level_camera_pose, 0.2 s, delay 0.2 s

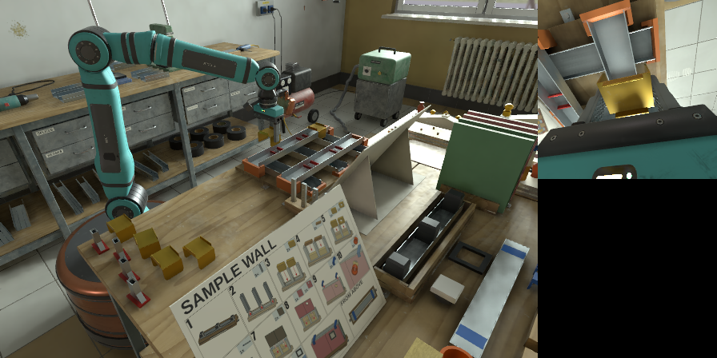R -18 536 1153, 0 100 -1, -71 0 70, 66. Base. Camera 664, -2 53 85, 100 4 0
R495634538500600499429500570066 B500500500

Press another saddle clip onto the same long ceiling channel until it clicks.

R516635556500600500429500570056
